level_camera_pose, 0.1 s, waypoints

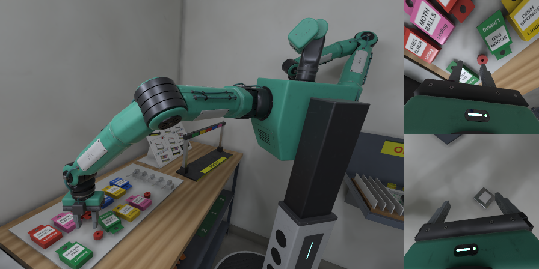R 612 57 1164, 69 57 44, -67 74 9, 110. L -354 533 525, -1 100 0, 99 1 12, 43. Base. Camera 608, 3 31 95, 100 -9 0
R653514541569557544433574509110 L412633381499600500599501512043 B500500500

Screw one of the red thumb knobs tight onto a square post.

R653514541569558544433574509110 L417634383500600499600500493043
